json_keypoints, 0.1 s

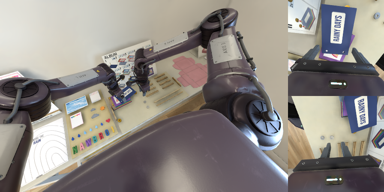R 453 -227 125, 1 0 -100, 100 -1 1, 35. L 539 -78 79, 2 -12 -99, -97 -25 1, 110. Base. Head -31 58. Camera 116 -39 700, 45 -27 -85, -51 -86 0
{"right": {"points": [452.4, -227.4, 244.9, 425.9, -226.8, 124.8, 480.5, -227.5, 125.1]}, "left": {"points": [536.4, -64.0, 198.4, 476.6, -94.2, 79.5, 602.2, -61.6, 78.9]}, "base": [0.0, 0.0, 0.000], "head": [-0.537, 1.012]}

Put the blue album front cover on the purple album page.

{"right": {"points": [403.7, -229.6, 228.4, 376.7, -228.9, 108.3, 431.3, -229.7, 108.4]}, "left": {"points": [536.2, -62.8, 186.7, 476.5, -93.0, 67.9, 602.0, -60.1, 67.3]}, "base": [0.2, 0.0, 0.000]}
